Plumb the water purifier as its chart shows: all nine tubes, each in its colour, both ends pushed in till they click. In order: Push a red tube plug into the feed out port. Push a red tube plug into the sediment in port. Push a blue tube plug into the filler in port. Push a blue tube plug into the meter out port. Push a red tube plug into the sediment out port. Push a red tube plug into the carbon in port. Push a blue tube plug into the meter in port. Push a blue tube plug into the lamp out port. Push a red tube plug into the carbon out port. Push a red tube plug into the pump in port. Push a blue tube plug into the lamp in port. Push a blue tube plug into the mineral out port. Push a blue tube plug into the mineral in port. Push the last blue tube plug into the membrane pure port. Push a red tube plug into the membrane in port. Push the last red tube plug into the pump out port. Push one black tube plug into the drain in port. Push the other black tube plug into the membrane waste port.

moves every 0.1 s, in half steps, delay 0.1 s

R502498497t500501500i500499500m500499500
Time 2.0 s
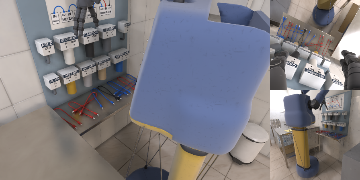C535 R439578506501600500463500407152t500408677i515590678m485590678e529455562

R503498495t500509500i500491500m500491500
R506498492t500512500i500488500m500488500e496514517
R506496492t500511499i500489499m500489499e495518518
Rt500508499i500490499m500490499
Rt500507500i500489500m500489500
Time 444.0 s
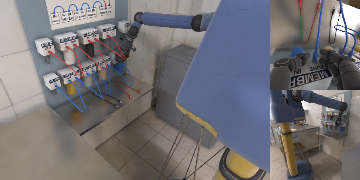C535 R480667583462592489441467426024t500476676i515523678m485523678e618581572

R516498484503512509500
hold
hold
Rt500503500i500496500m500496500
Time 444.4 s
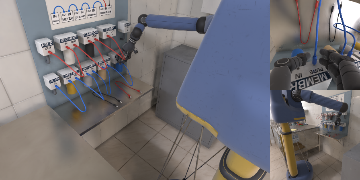C535 R482667581457590494437465430024t500477676i515523678m485523678e626584572

R498498496t500504500
Ri500496500m500495500
Rt500504500i500496500m500495500
Rt500504500i500496500m500495500
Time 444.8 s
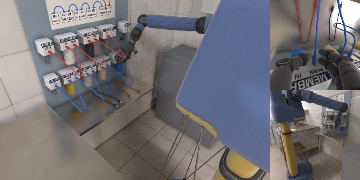C535 R482667581457590494438465430016t500480676i515519678m485518678e626584572

Ri500496500m500495500
Rt500504500i500496500m500499500
Rt500499500i500496500m500501499
Ri500496500
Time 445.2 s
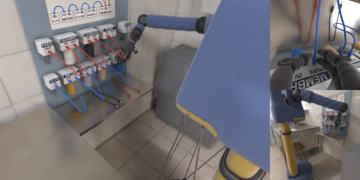C535 R482667581457590494438465430009t500483676i515515678m485516678e626584572

Ri500495500
Ri500495500m500501500
Ri500495500
Ri500494500
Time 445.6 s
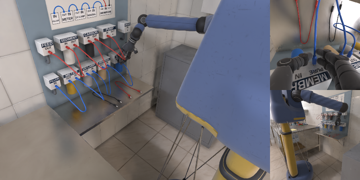C535 R482667581457590494438465430009t500482676i515511678m485517677e626584572

Ri500494499
Ri500498499
Rt500506498i500494497m500496499
Rt500512495i500490495m500492497
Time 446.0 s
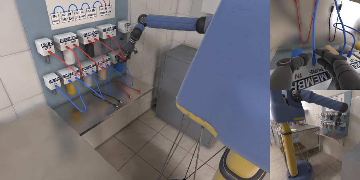C535 R482667581457590494438465430009t500481676i515508679m485517678e626584572

Rt500516494i500487494m500489496
hold
hold
hold
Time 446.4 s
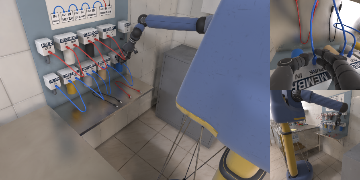C535 R482667581457590494437465430004t500484676i515507678m485514677e626584572

hold
hold
hold
R499496494
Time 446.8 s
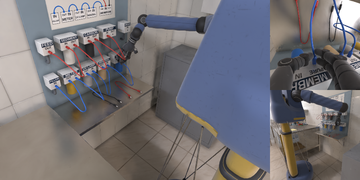C535 R482667581457590494437465430004t500484676i515507678m485514677e626584572

hold
hold
hold
hold
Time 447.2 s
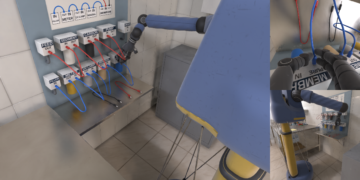C535 R482667581457590494437465430004t500484676i515507678m485514676e626584572

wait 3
Ri500488495
hold
R499496497
R498492499494500494500t500514494
R496490499491500489500
R492492502492500490500
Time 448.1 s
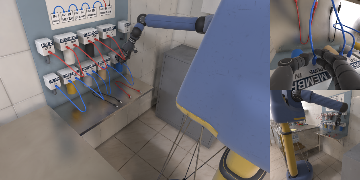C535 R481666581460591491436465432003t500484676i515506678m485514676e622583572

R488494507m500492497
R488496511
R488496511
R487496508
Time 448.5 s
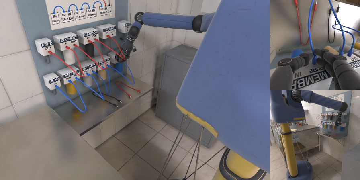C535 R480666582462592489435465432003t500484676i515506678m485514676e618582572

hold
hold
hold
R498496499
R502496494
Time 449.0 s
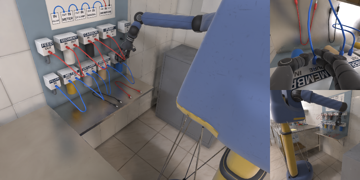C535 R480666583462592489435465432003t500484676i515506678m485514676e618582572

R502496494t500508496i500496497m500496499
Rt500498499i500509499m500504500
Rt500491500i500517500m500510501
Rt500491501i500517501m500511502
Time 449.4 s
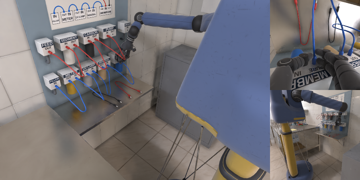C535 R480666582462592490435465432008t500482675i515511677m485515676e619582572

Rt500492501i500512501
Rt500497501i500505501m500503501
Ri500501500
hold
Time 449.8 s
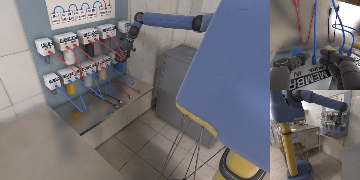C535 R480666582462592490435465432028t500474677i515525678m485524678e619582572

hold
hold
hold
hold
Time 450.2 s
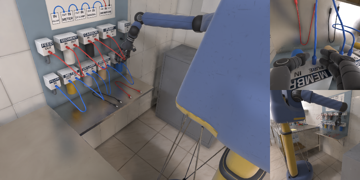C535 R480666582462592490435465432028t500474677i515525678m485524678e619582572

hold
R509486494t500501500i500499500
R521476490500496500500m500499500
R540464484503486499500t500501500
R556460475507472497500i500499500
R571462463512454496500e543460515
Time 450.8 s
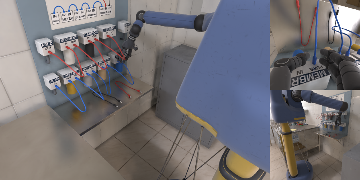C535 R485662581462592489438466429026t500475677i515524678m485524678e623580573

R581468456515438496500e544434520
R589476454517428492500e541432518
R590482452517422492500e531452511
R584496451517418492500e527468506
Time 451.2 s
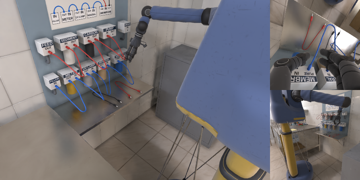C535 R501656573470594486470476407026t500475677i515523678m485523678e634569577

R576508452516418494500e518472505
R565524454516418494500e506450509
R556538456515418496500e498440511
R551550457514418497500e491464506
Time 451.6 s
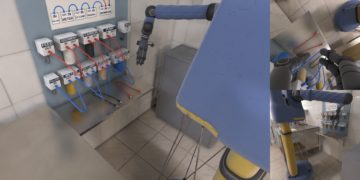C535 R517658564482597484526489404026t500475677i515523678m485523678e639561578

R548556458512420496500e490498500
R548556458514420497500e491508499
R547556459514420497500
R544556460513420499500
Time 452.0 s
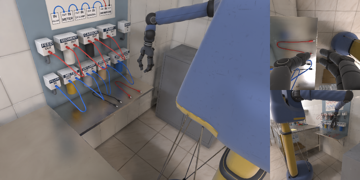C535 R528670556493599487576497435026t500475677i515523678m485523678e637557579

R540558462513420499500
R526560472513420499500
R508562484512420501500e471518497
R488566497509420501500e461516498
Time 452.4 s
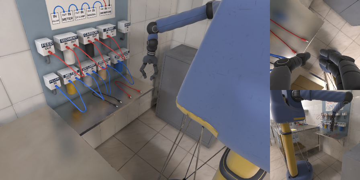C535 R536682549499600494599500487026t500475677i515523678m485523678e635561578

R473568508506420502500
R457570517506418502500
R448568523505420503500
R443560527503428502500
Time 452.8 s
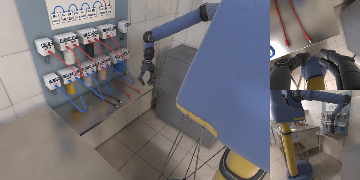C535 R531697551501600498590500544026t500475677i515523678m485523678e625565577

R446550526503438502500
R457534521503456502500
R470520516503472502500
R486506507502488501500
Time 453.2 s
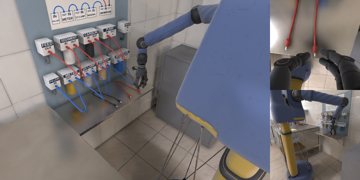C535 R521709556501600499561500579026t500475677i515523678m485523678e612568575

R496500499502496501500
hold
hold
R499504497t500501500m500499500
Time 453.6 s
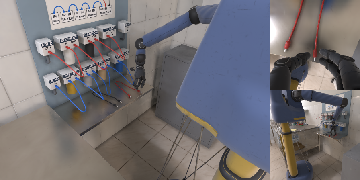C535 R519710558500600500556500583026t500475677i515523678m485523678e610569575

R499514497t500504499i500497499m500497499
R499526497500502500500t500502500i500498500m500498500
R499532497t500503499i500498499m500498499
R501526498t500502500i500498500m500497500
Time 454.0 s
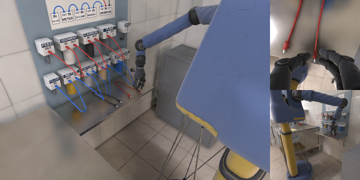C535 R518715558500600500557500582021t500478676i515521678m485521678e609572574

R501514498t500504500i500496500m500496500
hold
Rt500504500i500496500m500496500
Rt500504500i500496500m500496500
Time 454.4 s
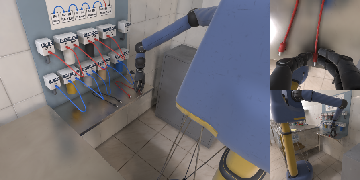C535 R519718558500600500557500582014t500481676i515518678m485518678e609573573

Rt500504500i500496500m500496500
Rt500499500i500496500m500501500
R502498497i500496500m500501500
R508498491i500496500
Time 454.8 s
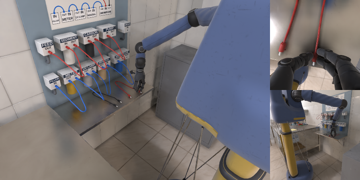C535 R519718558500600500557500582009t500484677i515514678m485516678e609573573

R519498479i500495500e511498502
R536498464i500495500
R550498451t500502500i500499500m500498500
R557498447t500505499i500498499m500496499
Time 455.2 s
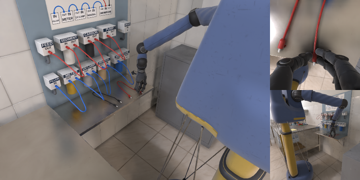C535 R523718554500600500557500582009t500481676i515510678m485516678e612572574

R557500452t500506498i500498498
R543500464t500506498i500496498m500496499
R527500477498500499500
R511506488496500495500
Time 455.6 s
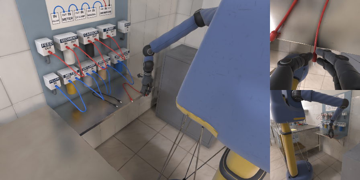C535 R534718545500600501557500582007t500483676i515511678m485515678e620573575

R503512495494500491500t500504499i500497499
R498510499t500501499i500501499m500500499
R499506497496500495500t500493500i500510500m500507500
R502502497t500489501i500514501m500512501
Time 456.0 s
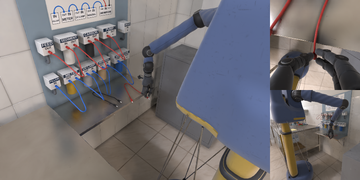C535 R535720544504600497557500582003t500486676i515510677m485513677e618574574

Rt500490501i500513501
R501498498
Ri500503500
hold
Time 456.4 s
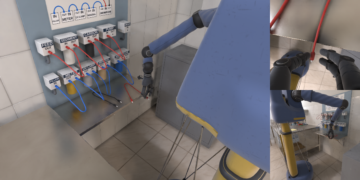C535 R536721544505600496557500582027t500474676i515524678m485524678e617575574

hold
hold
R500498500
hold
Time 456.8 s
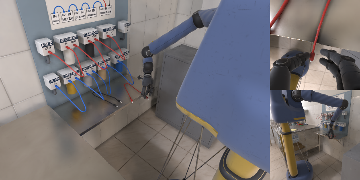C535 R535721544505600496557500582028t500474677i515524678m485525678e617575574

hold
R501498496502502501500t500501500m500499500
R498504489509512511500
R497510483515520520500t500504500i500496500m500495500
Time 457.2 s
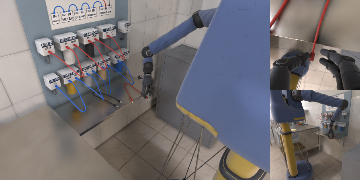C535 R535721544505600497558500582028t500474677i515524678m485525678e617575574

R500508486513514516500t500505500i500495500m500495500
R498500492507506507500t500505500i500495500m500494500
R498496496t500505500i500495500m500494500
Rt500505500i500495500m500494500
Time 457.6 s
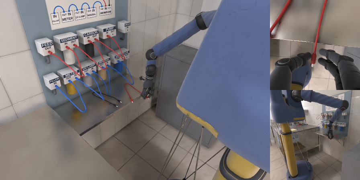C535 R535723542495600505565500576019t500479676i515520678m485520678e623578574

Rt500505500i500495500m500494500
Rt500505500i500495500m500494500
Rt500499500i500495500m500499500
Ri500495500
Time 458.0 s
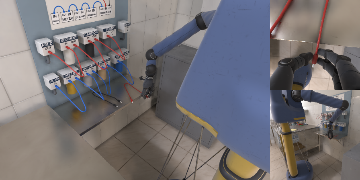C535 R535723542495600505565500576008t500484677i515515678m485513679e623578574

Rt500498500i500494500
Rt500501500i500499500m500498500
Rt500506498i500498498m500495498
Rt500510497i500495497m500492497
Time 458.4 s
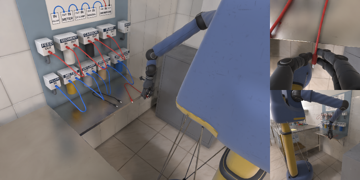C535 R535723542495600505565500576006t500483677i515510678m485513679e623578574

Rt500511496i500493497m500491497
hold
Rt500505498i500496499m500495499
Ri500496499
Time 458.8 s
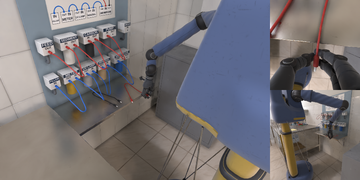C535 R535723542495600505565500576000t500492674i515505676m485505676e623578574

hold
Rt500505498m500496498
Ri500496498
hold
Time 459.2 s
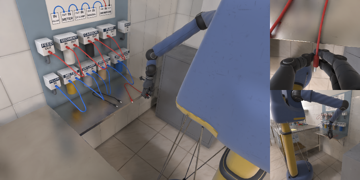C535 R535723542495600505565500576000t500492674i515504676m485504676e623578574

hold
Rt500503499i500498499m500498499
Rt500495501i500507501m500507501
Rt500486502i500516502m500516502
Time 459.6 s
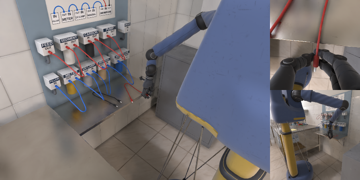C535 R535723542495600505565500576000t500492674i515505676m485505676e623578574

Rt500483503i500518502m500518502
Ri500514501m500514501
hold
Rt500498500
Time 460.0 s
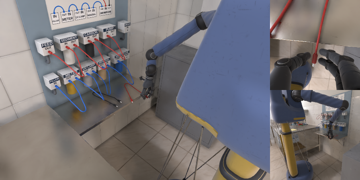C535 R535723542495600505565500576026t500475677i515523678m485523678e623578574

hold
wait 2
R498494499490512491500
R497488501481520482500t500505500i500496500m500496500
R497488501484516484500m500495500
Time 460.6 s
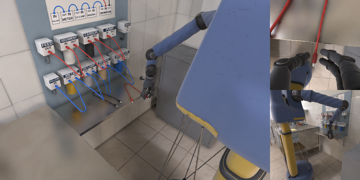C535 R535723542497600502567500574027t500475677i515524678m485524678e622578574

Rt500505500i500496500
Rt500505500i500496500m500495500
Rt500505500i500496500m500495500
Rt500505500i500496500m500495500
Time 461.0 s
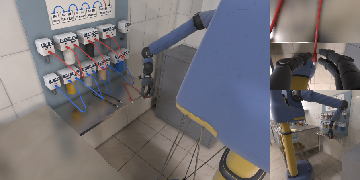C535 R535721542504600495573500569016t500480677i515520678m485519678e619578574

Rt500501500i500496500m500499500
Ri500496501
Ri500496500m500500499
Ri500495500
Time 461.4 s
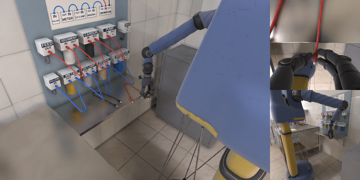C535 R535721542504600495572500569011t500482677i515515679m485517678e619578574

Rt500505498i500498499m500497499
Rt500508497i500497498m500494499
Rt500511496i500494497m500492498
hold
